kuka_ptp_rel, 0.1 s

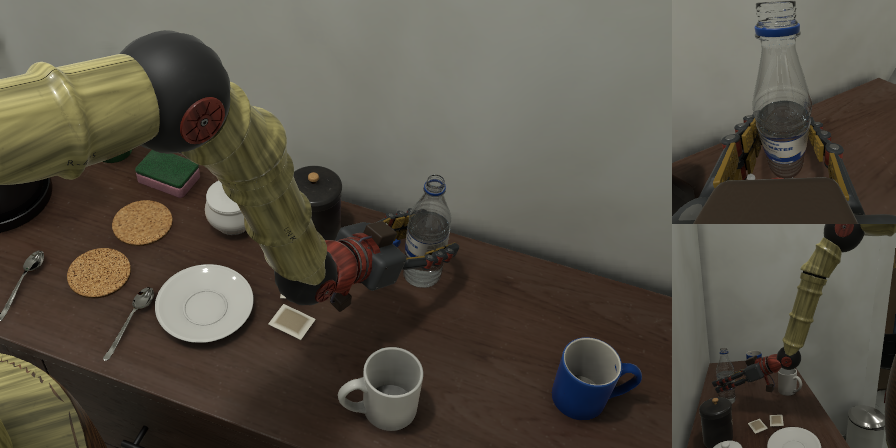R joints -18 30 64 70 -1 -49 2, 736 234 89, 85 29 -43, 32 -95 -2, 60. Torso joints 348. Camera 240 -531 1118, 27 61 -74, 92 -40 1

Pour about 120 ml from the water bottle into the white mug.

PTP_REL {A1 0.23, A2 -1.62, A3 0.59, A4 1.54, A5 -0.91, A6 -0.71, A7 3.43}
GRIP(53.4)
